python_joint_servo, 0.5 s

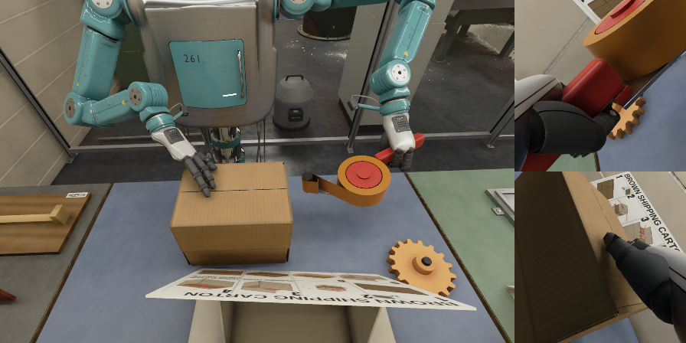R joints 30 29 -54 129 11 -73 24, 410 -44 151, 28 2 -96, 73 64 23, 30, tips 55 104 74, 27 143 95, 5 154 101. L joints 26 99 -57 123 17 -34 79, 393 464 153, 14 11 -98, -99 -8 -15, 0, tips 40 -72 97, 19 -31 77, 5 -41 83. Torso joints 382. Base. Camera 839 125 616, -70 0 -71, 2 100 -2
right.servo_j([0.520, 0.508, -0.941, 2.246, 0.196, -1.274, 0.422])
right.gripper.move(0.030)
right.move_thumb(0.055, 0.104, 0.074)
right.move_index(0.027, 0.143, 0.095)
right.move_middle(0.005, 0.154, 0.101)
left.servo_j([0.455, 1.735, -0.995, 2.154, 0.304, -0.593, 1.379])
left.gripper.move(0.000)
left.move_thumb(0.040, -0.072, 0.097)
left.move_index(0.019, -0.031, 0.077)
left.move_middle(0.005, -0.041, 0.083)
torso.move(0.382)
base.move(0.000, 0.000, 0.000)

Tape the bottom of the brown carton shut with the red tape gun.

right.servo_j([0.529, 0.502, -0.945, 2.231, 0.215, -1.301, 0.417])
right.gripper.move(0.014)
right.move_thumb(0.056, 0.104, 0.073)
right.move_index(0.027, 0.138, 0.102)
right.move_middle(0.004, 0.148, 0.107)
left.servo_j([0.522, 1.828, -0.741, 2.335, 0.428, -0.659, 1.162])
left.move_thumb(0.036, -0.088, 0.081)
left.move_index(0.018, -0.028, 0.068)
left.move_middle(0.005, -0.040, 0.083)
